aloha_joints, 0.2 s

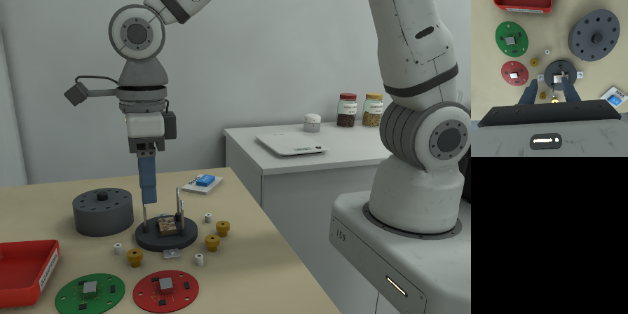R joints 6 17 114 0 48 -5, 517 -46 105, 1 0 -100, -1 -100 0, 49. Torso joints 484. Base. Camera 552 519 343, -28 -90 -32, -96 29 1
[0.102, 0.302, 1.992, 0.004, 0.841, -0.090, 0.44, 0.484, 0.000, 0.000, 0.000]

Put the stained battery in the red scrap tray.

[0.160, 0.268, 2.052, -0.002, 0.820, -0.145, 0.44, 0.484, 0.000, 0.000, 0.000]
